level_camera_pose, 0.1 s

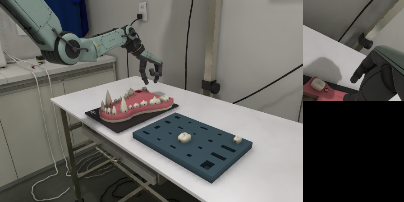R -11 338 1098, 0 100 0, 90 0 44, 15, tips 19 32 148, 20 80 150, 8 53 87, -13 48 79. Camera 1209, -1 38 93, 100 3 0
R497585525500600500590500544015t500500500i500500500m500500500r500500500

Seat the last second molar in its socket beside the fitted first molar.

R507584511500600500589500546016i499501500m500500502
